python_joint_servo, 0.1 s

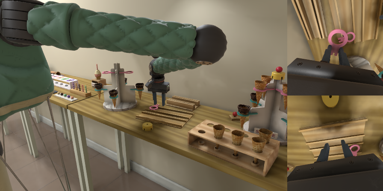R joints 79 49 -103 113 -109 70 -133, 688 -207 103, 6 2 -100, -35 94 0, 39. L joints 88 15 -107 85 -96 71 -29, 818 -89 153, 7 1 -100, -98 19 -6, 24. Torso joints 858. Base. Camera -131 -1004 555, 62 71 -33, 74 -67 -4
right.servo_j([1.375, 0.861, -1.806, 1.966, -1.911, 1.227, -2.314])
right.gripper.move(0.039)
left.servo_j([1.527, 0.261, -1.868, 1.489, -1.668, 1.244, -0.504])
left.gripper.move(0.024)
torso.move(0.858)
base.move(0.000, 0.000, 0.000)

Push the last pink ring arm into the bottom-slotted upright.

right.servo_j([1.377, 0.754, -1.803, 1.877, -1.916, 1.206, -2.288])
left.servo_j([1.552, 0.344, -1.842, 1.545, -1.625, 1.268, -0.208])
left.gripper.move(0.000)
torso.move(0.856)
